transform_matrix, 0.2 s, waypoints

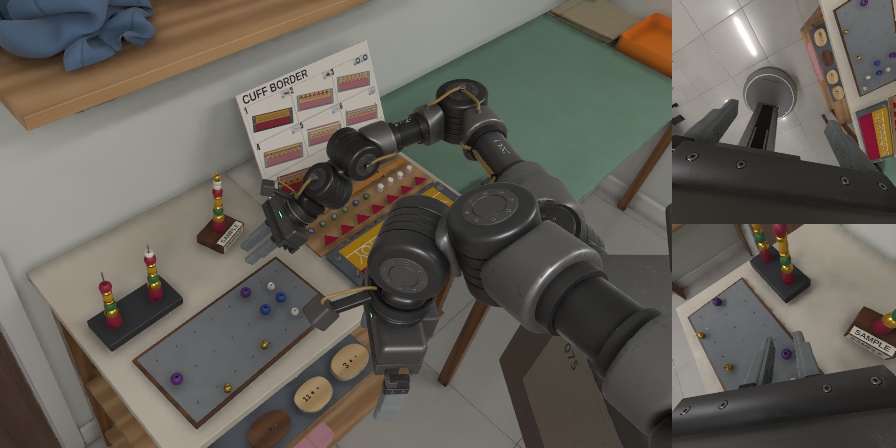R 527 -484 135, 68 18 -71, 26 -97 0, 25. L 383 -56 446, 0 0 -100, 0 -100 0, 110. Base. Camera 536 291 1060, -15 -67 -73, -99 9 12
right matrix: 0.685 0.259 0.681 0.527 0.185 -0.966 0.181 -0.484 0.705 0.002 -0.710 0.135; gripper: 0.025
left matrix: 1.000 0.001 -0.001 0.383 0.001 -1.000 0.001 -0.056 -0.001 -0.001 -1.000 0.446; gripper: 0.110
base: 0.000 0.000 0.000

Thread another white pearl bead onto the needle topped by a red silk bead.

right matrix: 0.683 0.266 0.680 0.495 0.189 -0.964 0.186 -0.488 0.705 0.001 -0.709 0.093
left matrix: 1.000 0.001 0.000 0.383 0.001 -1.000 0.001 -0.056 0.000 -0.001 -1.000 0.446
